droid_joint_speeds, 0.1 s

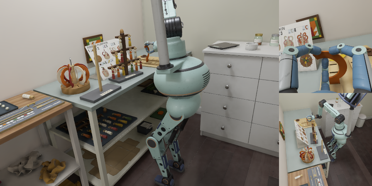R joints 62 62 101 115 91 -32, 434 -411 932, 100 7 1, 6 -73 -68, 23, tips 0 -20 132, 16 8 132, -18 10 132. Torso joints 288. Base. Camera -587 1119 1283, 54 -74 -40, -82 -57 -7

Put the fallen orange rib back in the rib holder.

[-0.01, 0.04, -0.03, 0.01, 0.00, -0.01, 0.94, 0.000, 0.000, 0.000, 0.000, 0.000, 0.000, 0.000, 0.000, 0.000, 0.000, 0.000, 0.000, 0.00]
